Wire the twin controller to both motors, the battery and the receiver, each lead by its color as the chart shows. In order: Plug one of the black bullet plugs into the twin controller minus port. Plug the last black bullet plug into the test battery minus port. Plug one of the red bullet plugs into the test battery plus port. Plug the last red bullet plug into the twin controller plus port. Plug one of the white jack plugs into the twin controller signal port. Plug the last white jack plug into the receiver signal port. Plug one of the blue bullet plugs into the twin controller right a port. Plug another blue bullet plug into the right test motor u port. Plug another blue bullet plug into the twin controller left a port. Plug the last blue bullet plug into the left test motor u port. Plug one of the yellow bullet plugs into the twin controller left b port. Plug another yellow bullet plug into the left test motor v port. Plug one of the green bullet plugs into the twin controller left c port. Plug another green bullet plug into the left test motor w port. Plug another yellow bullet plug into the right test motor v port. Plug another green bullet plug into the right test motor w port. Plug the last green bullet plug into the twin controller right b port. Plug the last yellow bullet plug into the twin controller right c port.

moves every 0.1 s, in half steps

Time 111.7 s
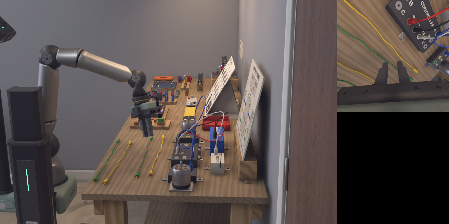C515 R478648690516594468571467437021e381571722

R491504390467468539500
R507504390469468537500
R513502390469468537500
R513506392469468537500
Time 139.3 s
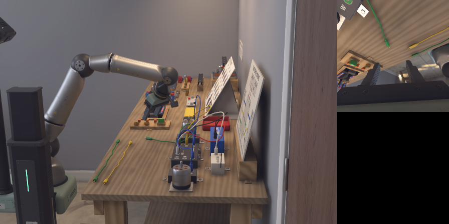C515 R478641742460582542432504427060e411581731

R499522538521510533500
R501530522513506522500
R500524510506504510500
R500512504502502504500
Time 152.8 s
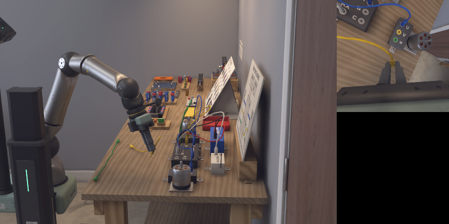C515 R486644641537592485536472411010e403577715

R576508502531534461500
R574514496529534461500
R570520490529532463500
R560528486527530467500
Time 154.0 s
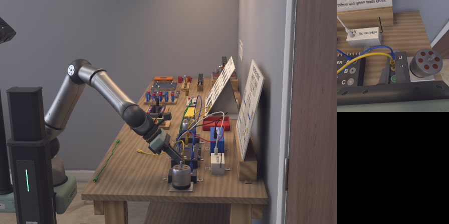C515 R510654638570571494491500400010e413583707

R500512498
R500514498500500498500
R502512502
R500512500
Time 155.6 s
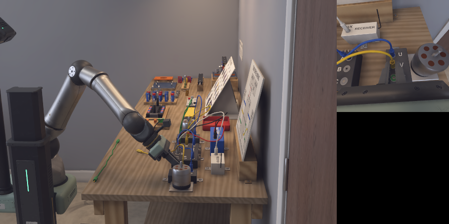C515 R510660638571570493491500400010e414584705

hold
R500496500500500500511
hold
hold
R500502500
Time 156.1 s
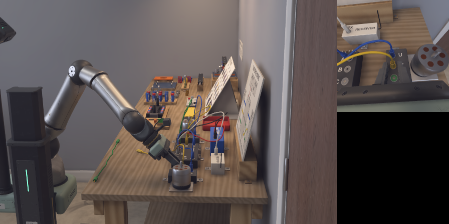C515 R510659638571570493491500400021e414584706

R490494500
R474478503
R462468503496494504500
R458472501488486514500
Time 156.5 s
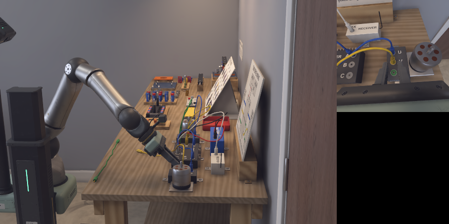C515 R505655639570571493492498400021e410581707

R454476501481478525500
R444478502475474531500
R434482500471470535500
R430488498471468537500
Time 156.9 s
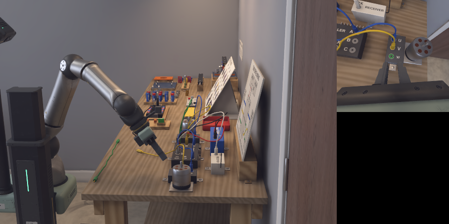C515 R493650639555583491514481403021e404578711

R428494498471468537500
R428500498471468537500
R428500496471468537500
R428500496471468537500
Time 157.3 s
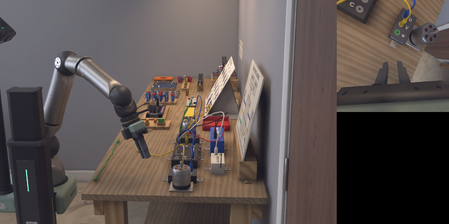C515 R477650638534593483544468416021e398576714

R426500496471468537500
R428500498471468535500
R428500498469468535500
R428500498469468537500
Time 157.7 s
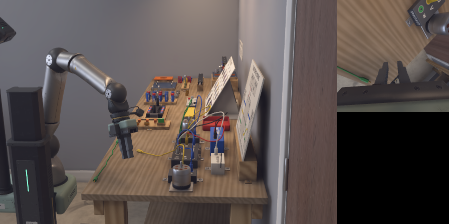C515 R460650637515593467571467438021e388572717

R428500498471468537500
R426500496471468537500
R426504496471468537500
R430510498471468537500
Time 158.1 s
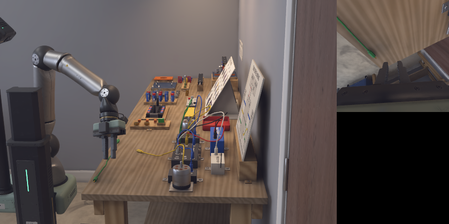C515 R444650637500586448591478465021e374570716

R440520498471470535500
R454534499473472531500
R472540499479478525500
R486538500486486516500
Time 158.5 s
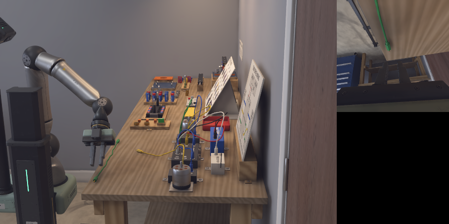C515 R434656636495573432599496488021e368570715

R494528500494494508500
R498512500498498504500
hold
hold
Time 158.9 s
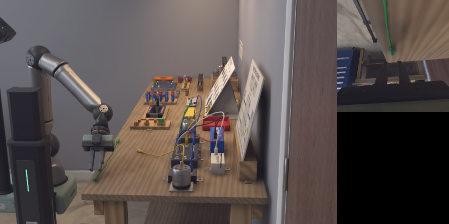C515 R433660636494571429600500491021e370570716

hold
R500520502500500500497
R498538502
R500538502
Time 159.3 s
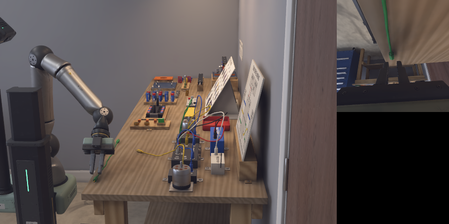C515 R433664636494571429600500491018e374570717

R498530502502500498500
R500516502
R500504502500500500500
hold
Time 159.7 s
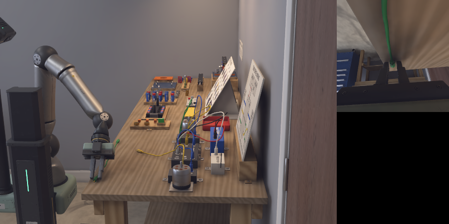C515 R433668637494571430600499491018e377571717

R500500500500500500482
hold
hold
hold
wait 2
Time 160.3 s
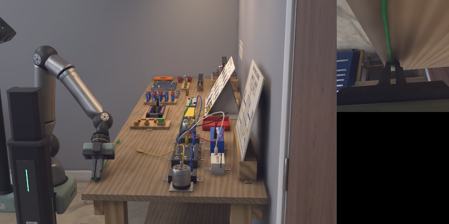C515 R433668637494571430600499491010e377571717

R500478500506506494500
R504454500514514486500
R510434500519522475500
R522426499525528469500
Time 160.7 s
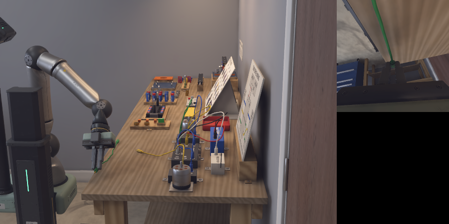C515 R435657637496579439597487478010e369570716

R542430501529530467500
R564444504531532465500
R578464508531534463500
R582480508531534463500
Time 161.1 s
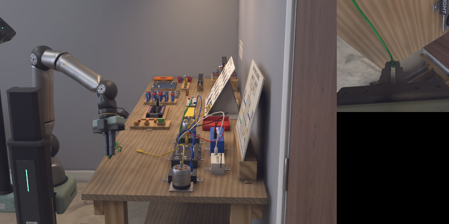C515 R449646638507591459581472450010e375570716

R584488506531534463500
R584490506531534461500
R582494506531534461500
R582494506531534461500
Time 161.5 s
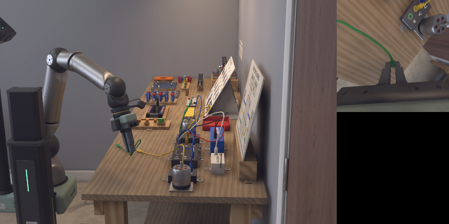C515 R468644639525594477556467424010e390573718

R580494506531534461500
R578496506531534463500
R578500504531534463500
R578502502531534461500
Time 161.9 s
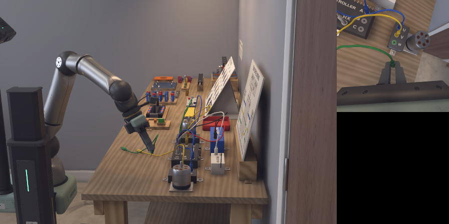C515 R486643640547588490525476406010e400576715

R576508500531534461500
R572518496531534463500
R560530494529530465500
R544538493525526469500
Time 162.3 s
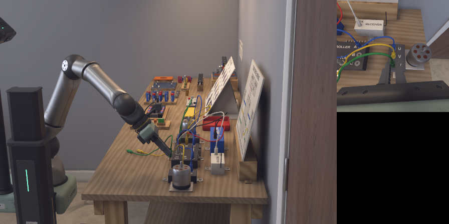C515 R501648639567574495497495400010e407579711

R524540493515518482500
R508536498508510492500
R500520500504504496500
hold
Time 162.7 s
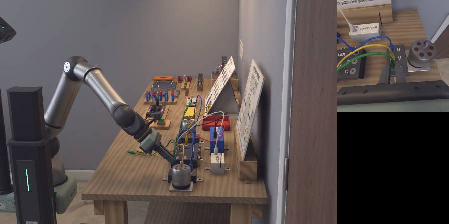C515 R503654639572570494491501400010e409581709

hold
R500502502
hold
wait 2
R500500502
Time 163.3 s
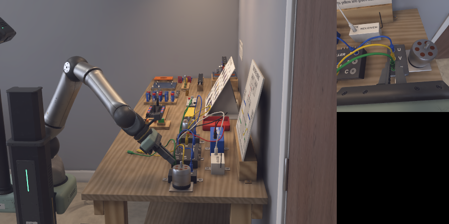C515 R503654639571570494491501400010e409581709

hold
hold
hold
R500506498498500500500
R500514498496500498500
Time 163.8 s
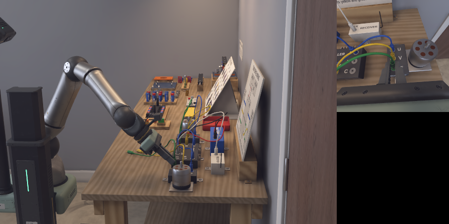C515 R503655639571570494491500400010e409581709

R500516500
R500512500
R500512500
R500514500
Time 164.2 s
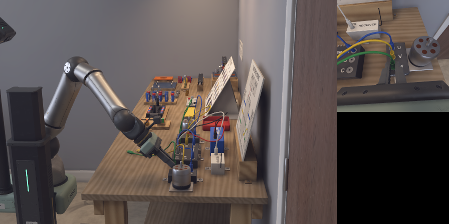C515 R503657639572569493491500400010e409581709

R500518500
R500522500500500504500
R500522500
R500526500
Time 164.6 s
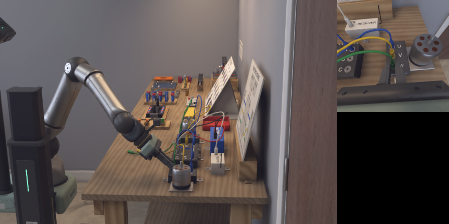C515 R503660639572569493491499400010e410581708

R500524500
hold
R500508500502500504500
R500498500502500502500
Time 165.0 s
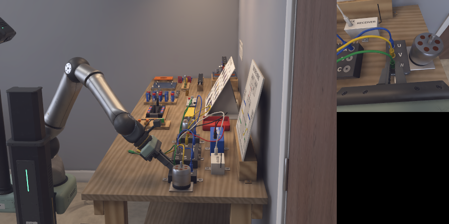C515 R503660639572569493491500400010e410581708

R500496500
hold
hold
R500496500500500500511
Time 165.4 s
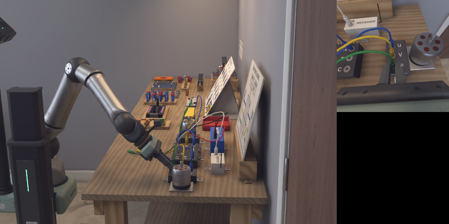C515 R503660639572569493491500400010e410582708

hold
hold
hold
R490492502
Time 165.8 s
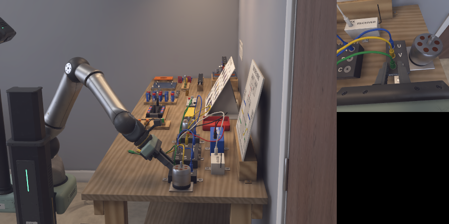C515 R503659639572569493491500400021e410581708

R474478505
R462470513504504506500
R459470521513508520500
R459472535519514533539
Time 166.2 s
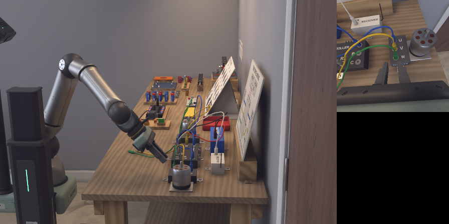C515 R494653643564576495486505401021e404578711

R457476551521518543500
R458480565523520547500
R462488573525522549500
R466494577527522549500
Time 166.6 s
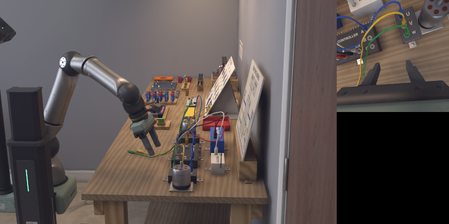C515 R486649657534594503467515407060e403577719

R466496581527520549500
R466494581527520549500
R468494581527520549500
R466496581528520551500
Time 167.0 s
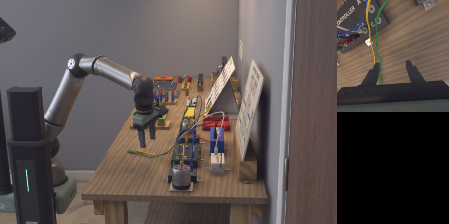C515 R478647675500598520447517417060e410580722

R466496583528520551500
R468496583527520549500
R468496581527520549500
R468496579527520547500
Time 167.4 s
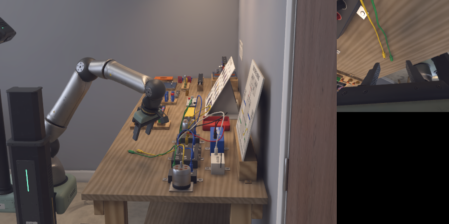C515 R471646693470586541430509429060e418584725

R470496573525520543500
R474496561521516535500e506504494
R481500549515510524500e492494484
R487500530508504512500e488492488
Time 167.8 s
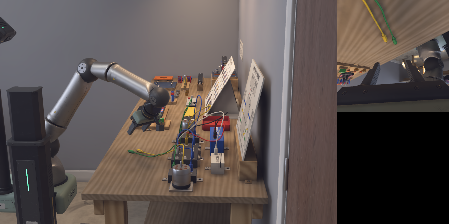C515 R465646705457572555422501437060e419585724

hold
hold
hold
R494522504500494500460
R486544506500488500460
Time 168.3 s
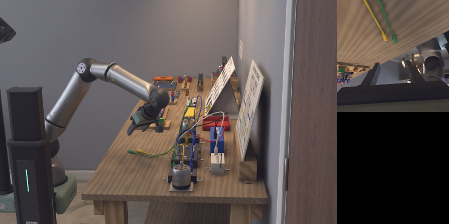C515 R464648706455571554423501436054e418585724

R482558509500484502463
R480566509500480500500
R482566509500482500500
R486556504500486500500
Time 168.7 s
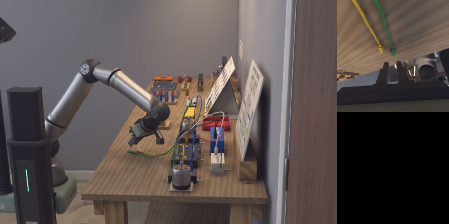C515 R460661708448570548432500426017e421586726

R492542502498492500500
R498530502
R500516500
hold
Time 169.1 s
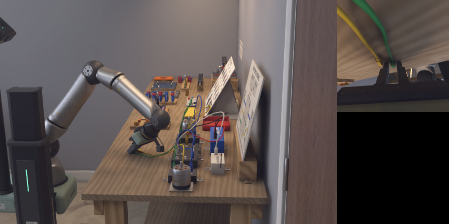C515 R459668708446571546435500424017e423588727

hold
R500500500500500500482
hold
hold
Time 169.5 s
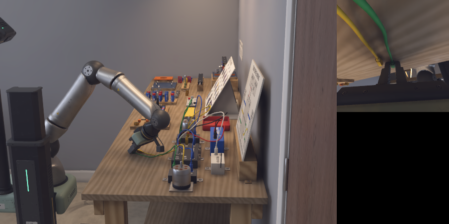C515 R459668708446571546435500424011e423588726

hold
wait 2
R500478500498498494500
R502452500498494486500
R500430502495490478500
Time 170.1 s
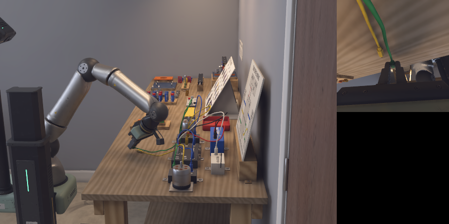C515 R460661708450575543438503422011e419585727

R502418500493486472500
R510404486491484466500
R525402463489482460500
R542428433489480456500
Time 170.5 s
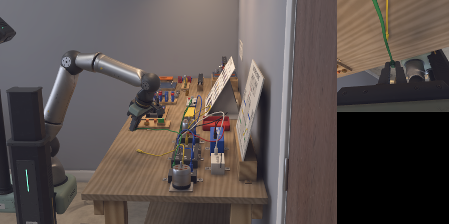C515 R463641703469590532451513414011e403577725

R559458406489478452500
R569478390488476448500
R571488388486476446500
R573494386484478446500
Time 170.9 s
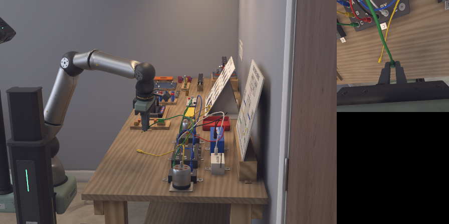C515 R479636679501598520474520405011e403577720

R577496392484478446500
R596496419486476446500
R615498453486476446500
R626504490486476446500
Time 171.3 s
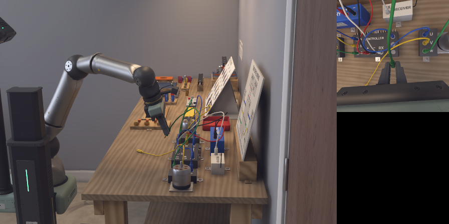C515 R501635664537592514500515401011e409580714

R621512516486478448500
R589538523489482452500
R551564517491484460500
R514568506493486468500
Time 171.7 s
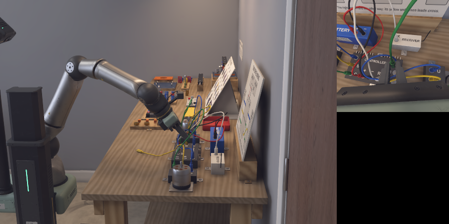C515 R517644668563577515517504402011e410581713

R490562502495490476500
R478546499498494484500
R480534497
R488520498
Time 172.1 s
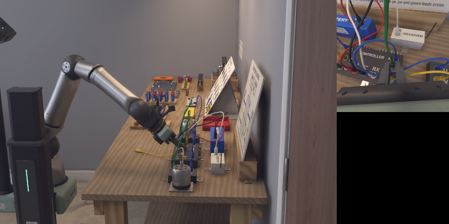C515 R513653667569570516521501402011e407579711

R494506500500500500500
hold
hold
hold
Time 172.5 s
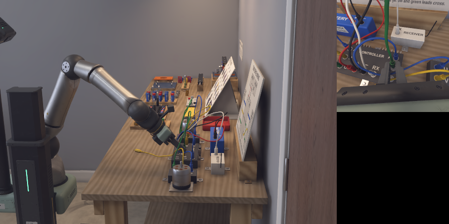C515 R513653667569570516521501402011e406579710

hold
R502506500
R504512502498500498500
R502514502
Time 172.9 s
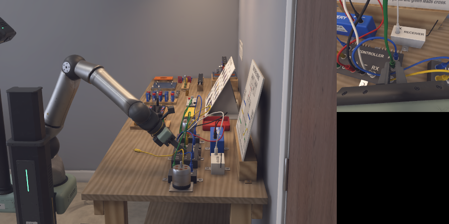C515 R514655668570570515522500402011e407579710

R500512500
R500512500
R500514500
R502520500500500502500
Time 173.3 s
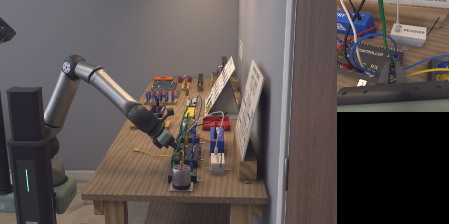C515 R513657668570570515521499402011e407580710

R502522500500500504500
R500522500
R500528500
hold
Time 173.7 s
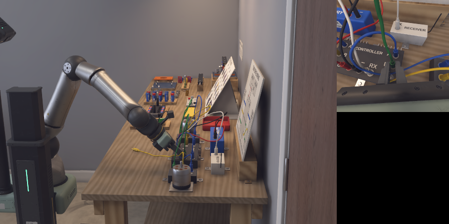C515 R513659668570569515521499402011e408580710

hold
R502508500500500504500
R502498500
R502496502500500502500
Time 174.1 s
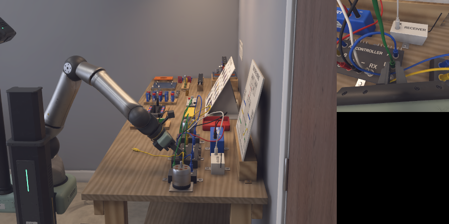C515 R513659668569571515522500402011e408580710

hold
hold
R502496500500500498510
hold
hold
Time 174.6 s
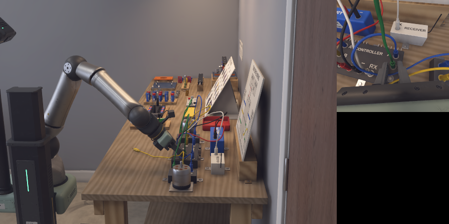C515 R514659668570570515521500402021e408580710

hold
R490492498
R474476497
R464468497502504508500
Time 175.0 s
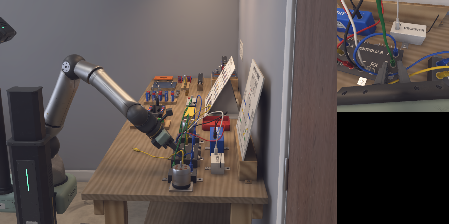C515 R511656667570570515521499402021e405579710

R464470501509510520500
R464474507513516530539
R458472513515522538500
R453474519515526544500
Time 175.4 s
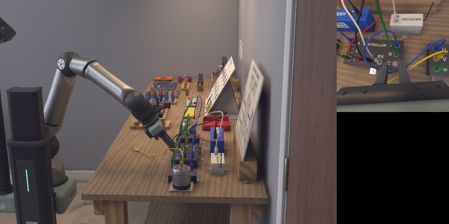C515 R502650669556582514509511401021e401577714

R449478526515526548500
R449480532517526548500
R449484538517526548500
R449486542519526547500
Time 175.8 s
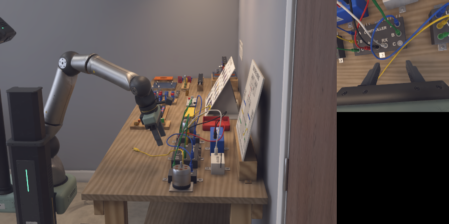C515 R491645675527595517482522404060e402577717

R451486539519526547500
R453488539517526548500
R455488545517526548500
R461490549519524547500
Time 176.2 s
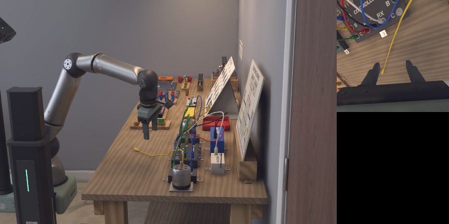C515 R480642684497596527455522414060e407579719

R468492553519524547500
R478496559519526547500
R488500564519526547500
R494506560519524543500
